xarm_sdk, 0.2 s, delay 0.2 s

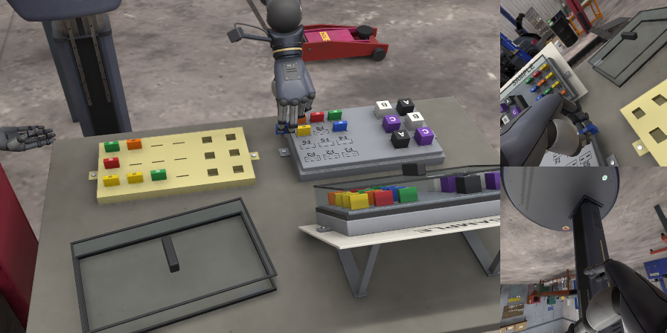R 60 -171 684, 5 98 20, -58 19 -80, 96, tips 15 -12 123, 21 106 124, 4 106 125, -13 107 122, -28 104 102. L 544 386 981, 4 -1 -100, -99 12 -4, 4, tips 15 -38 124, 24 -57 125, 6 -57 125, -10 -42 57, -22 -42 51. Base. Camera 1305 80 1666, -68 21 -70, 29 96 0
right.set_servo_cartesian([59.8, -171.2, 683.6, -75.9, 34.9, 5.4])
right.set_gripper_position(850)
right.move_thumb(15.0, -12.0, 123.1)
right.move_index(21.1, 105.7, 124.2)
right.move_middle(4.0, 106.3, 125.3)
right.move_ring(-12.5, 106.7, 121.6)
right.move_little(-28.2, 104.4, 102.2)
left.set_servo_cartesian([543.5, 385.9, 981.4, -177.7, -0.4, -96.7])
left.set_gripper_position(36)
left.move_thumb(14.6, -38.1, 123.6)
left.move_index(23.7, -56.9, 125.1)
left.move_middle(5.6, -57.4, 124.8)
left.move_ring(-9.6, -41.9, 56.6)
left.move_little(-21.9, -41.7, 51.0)
base.move(0.0, 0.0, 0.0)

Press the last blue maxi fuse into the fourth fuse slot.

left.set_servo_cartesian([549.1, 495.5, 975.9, -177.7, -0.3, -96.6])
left.set_gripper_position(0)
left.move_thumb(17.9, -59.1, 114.9)
left.move_index(21.4, -45.5, 120.4)
left.move_middle(5.3, -47.2, 119.9)
left.move_ring(-10.6, -42.8, 55.6)
left.move_little(-21.5, -41.3, 51.6)
